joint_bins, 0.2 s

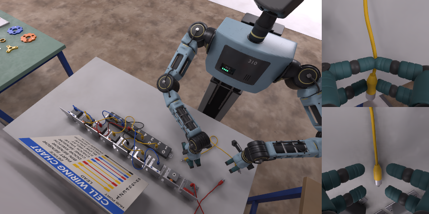R joints 54 9 -75 74 54 -87 15, 465 4 30, 0 0 -100, 69 73 -1, 25, tips 19 -20 109, 19 21 109, -19 21 109, -19 -21 109. L joints 50 58 -73 117 64 -83 23, 389 218 65, -1 0 -100, -83 55 0, 0, tips 19 5 107, 19 -6 108, -19 -17 107, -19 7 108. Torso joints 770. Base. Camera 806 -30 930, -49 -24 -84, -52 85 6

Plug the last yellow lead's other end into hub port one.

124 124 125 118 126 137 118 58 128 128 128 128 128 128 128 128 128 128 128 128 128 128 128 128 128 128 128 0 128 128 128 128 128 128 128 128 128 128 128 128 128 128 128 128
